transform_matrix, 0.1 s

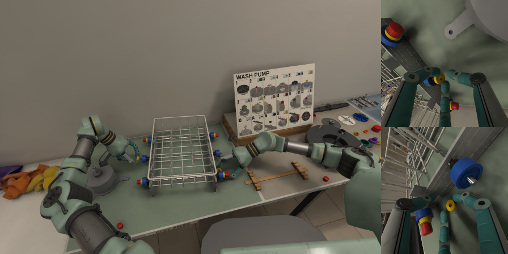R 484 35 883, -14 84 -53, 9 -52 -85, 40, tips 0 -28 147, 24 14 147, -24 14 147. L 547 414 909, 0 -44 -90, -2 90 -44, 19, tips 0 15 145, 18 -8 146, -16 -7 145. Base. Camera 42 176 1571, 72 -3 -69, -6 -100 -2
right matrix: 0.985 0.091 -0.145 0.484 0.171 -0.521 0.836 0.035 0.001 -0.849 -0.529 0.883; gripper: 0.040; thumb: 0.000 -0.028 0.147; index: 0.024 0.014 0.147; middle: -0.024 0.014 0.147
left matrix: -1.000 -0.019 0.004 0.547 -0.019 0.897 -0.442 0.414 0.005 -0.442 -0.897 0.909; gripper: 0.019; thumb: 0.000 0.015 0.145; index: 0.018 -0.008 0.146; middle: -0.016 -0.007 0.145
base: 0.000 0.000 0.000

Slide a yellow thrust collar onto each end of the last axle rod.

right matrix: 0.985 0.090 -0.144 0.484 0.170 -0.522 0.836 0.035 0.000 -0.848 -0.529 0.881; gripper: 0.034; thumb: 0.000 -0.023 0.147; index: 0.020 0.011 0.147; middle: -0.020 0.011 0.147
left gripper: 0.004; thumb: 0.000 0.016 0.145; index: 0.012 -0.007 0.144; middle: -0.011 -0.006 0.143
